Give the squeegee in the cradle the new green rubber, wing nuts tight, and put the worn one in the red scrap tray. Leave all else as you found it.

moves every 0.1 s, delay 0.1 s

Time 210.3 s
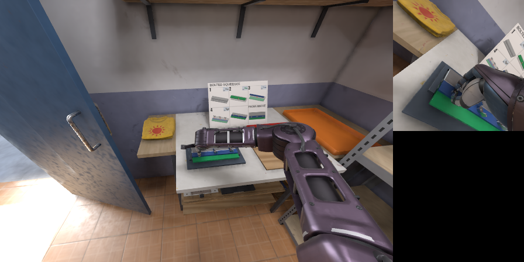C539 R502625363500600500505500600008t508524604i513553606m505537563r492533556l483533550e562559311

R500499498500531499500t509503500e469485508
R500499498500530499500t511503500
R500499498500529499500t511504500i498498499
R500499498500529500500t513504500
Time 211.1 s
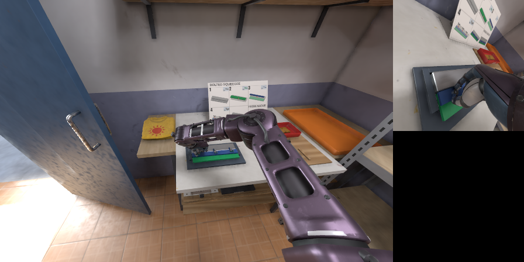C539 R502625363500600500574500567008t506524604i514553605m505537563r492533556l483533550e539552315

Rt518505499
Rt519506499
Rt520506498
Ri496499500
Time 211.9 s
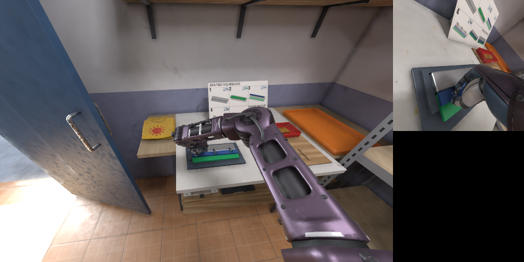C539 R502625363501600500568499573009t510523604i513554605m505537563r492533556l483533550e537550315

R500493498499448500500t519503497i496503499e545492495
R499486499500454501500i496503500
R499484499500458501500t493501501i499497499r500500499
R505484500500457500500t485504501i501491498m500500498r500500498l500500499e541497489
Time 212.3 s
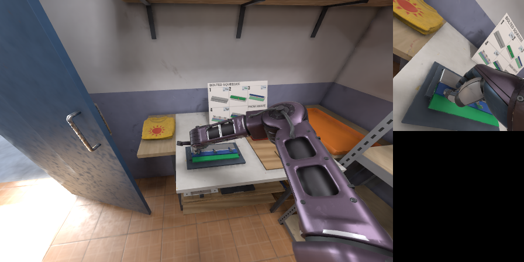C539 R502622363500600500509500600009t531526601i512558605m505537563r492533556l483533550e552546313

R512488500499453500500t484496503i500499500m500500499r499500500l500500501e542500487
R519493501499455500500l500500501e536498487
R521496502500461501500t495496501m500500501r500500501
R519497502501467501500e522504491
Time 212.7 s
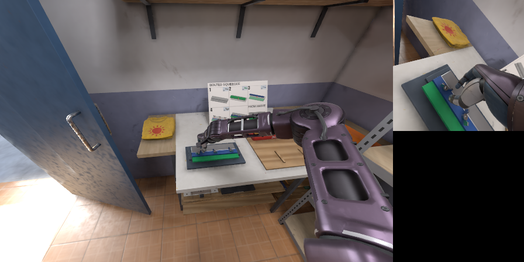C539 R508618363501600499452501588010t514523605i512555605m505537562r491533556l482533550e567544309

R519498502500470501500i500501500e525522491
R520498502500468500500e525537491
R523500502500466500500
R523501502500462500500
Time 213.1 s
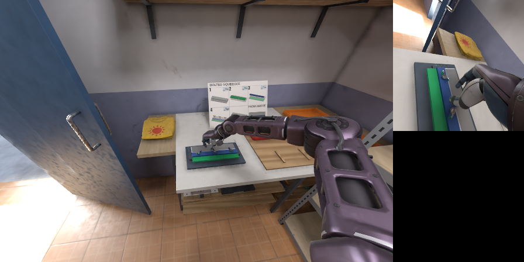C539 R516617365501600500420501561011t513523604i513556605m505537562r492533556l482533550e576550305

R519502501500456500500e491536504
R513503500500456501500
R507503499500471501500
hold
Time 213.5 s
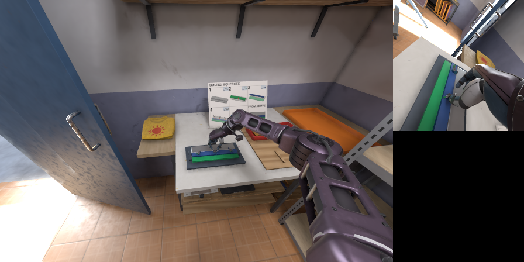C539 R523618365500600499401500511011t513523604i513556605m505537562r492533556l482533550e574564306

R500499499501498499500
hold
Rt500502500i500498500
R499504500500499499500t500503500
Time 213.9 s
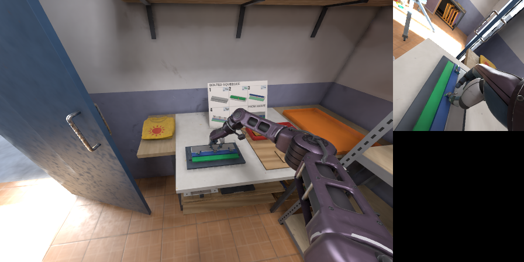C539 R523618365500600500400500506011t513523604i513556605m505537562r492533556l482533550e572565307

R500511500500498499500t500501500i500499500
R500515500t500503499i500496499
R500514500t500500501i500499500
R499509500501513500500t500504499i500496499
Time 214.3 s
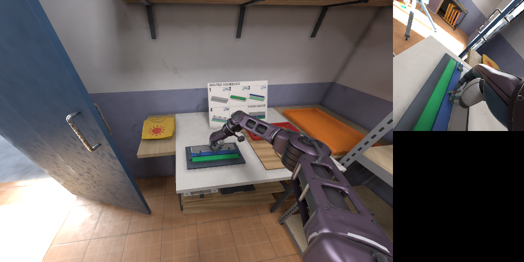C539 R524623366501600500400501504007t513525604i513553605m505537562r492533556l482533550e571567307

R500504499501531500500t501509498i502492498m500500498r500500498l500500498
R500501498501543500500t500499500i500500501m500500501r500501500l500500499e531485486
R500499498501545500500t500500501i500500501m500500501
R500499499500544500500t501505499i500494498m500500499r500500499
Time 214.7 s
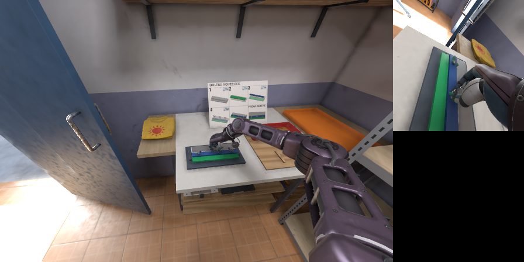C539 R523625366501600500410501543004t512527604i514553605m505536562r492534555l482533549e577566304

R499499499500541501500t501510497i501490496m500500497r500500497l500500498
R499500499500540501500i501491497
R499499499501543501500t501506499i500495499m500500497r500500498
R500498499501547500500t502503500i500497500m500500497r500500498l501500498
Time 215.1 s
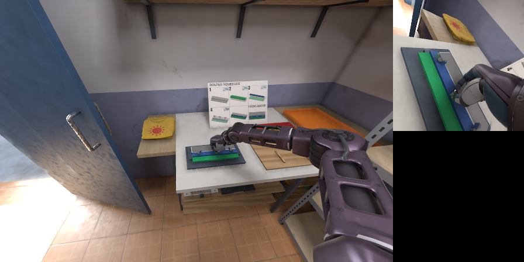C539 R524625366501600499445501584002t511529604i514551605m505537560r492534553l482533547e581557302

R500498500501550500500t503502500l500501498e489517506
R500499501501549500500t502502499r500501499l500501499
R500499500501544500500t503501499i500498499l500500501
R500499499501536500500t504500499i499499499m500500501r500500501e479500511
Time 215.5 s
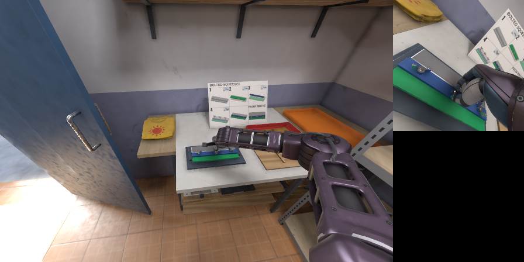C539 R523625366500600500506500600004t508527604i514551605m505537557r492534551l482534546e577562304

R501499499500531500500t505501500m500500502e477491512
R501499499500529500500i499500500r500500502l500500501e474485513
R500499498500529499500m500500502l500500501e473484512
R500499498500529499500t507503500i499500500m500500501e472485511
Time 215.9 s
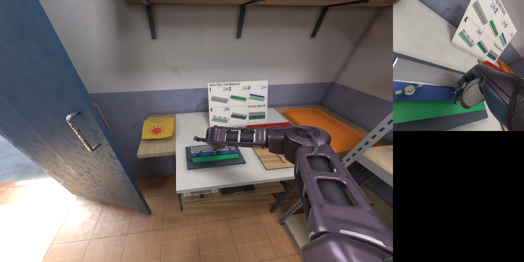C539 R524624366500600500546500589005t505526604i515550605m505537559r492534553l482533547e569559309

R500499498500529499500t508502500
R500499498500528500500i498501500
R500499498500520500500t509501501e475485506
hold
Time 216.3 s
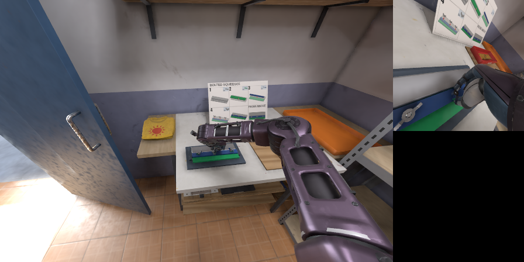C539 R524625366500600501575500567004t503526603i515550605m505536560r492535553l482533548e558555312

hold
Rt511504501i498500500m500500501l500500501
hold
R500499498500491499500t511501501i498502500r500499501e503494499
R501499498500470499500t511499501i498504500m500500501
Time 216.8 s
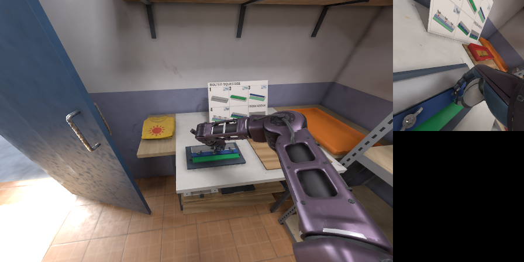C539 R524624366500600501577500564004t502527603i515550605m505536560r492535553l482533548e555551313

R501497498499453500500t510496501i498506500m500500502r500500502l500500501e533487490
R500495498499448500500t508496501i498506501
R499490498499451500500t505497501i498506501e541499484
R498485498500456500500t503498500e537502484
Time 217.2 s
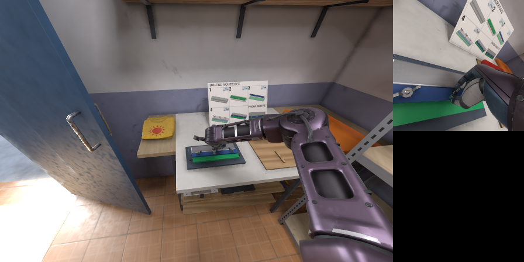C539 R524624366500600500537500593010t511523604i513555605m505536562r492534555l482533549e565548310

R501483499500459500500t501500500i500501500
R507486500500458501500
R514492500499457501500t499500500
R518494501500460501500
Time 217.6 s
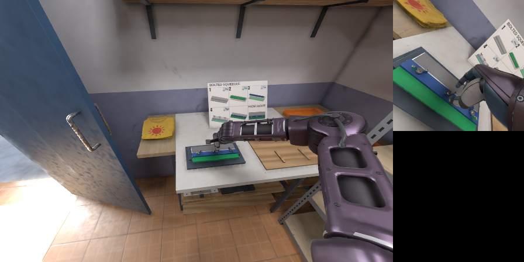C539 R525619366501600499481501598012t513522605i513557605m505537562r492534555l482533550e577547304

R519496502501465501500
R519496503501468500500
R521498503500467500500
R524499502500463500500
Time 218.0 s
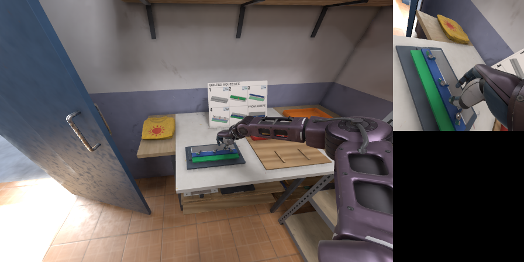C539 R532617367501600500437501578012t513522605i513557605m505537562r492534555l482533550e584549300

R525501502500460500500
R522502501500455500500
R517503501500452500500
R509502500500464501500
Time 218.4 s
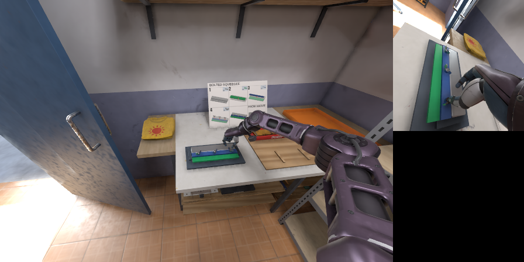C539 R542618368501600500407501536012t513522605i513557605m505537562r492534555l482533550e583560301

hold
hold
hold
hold
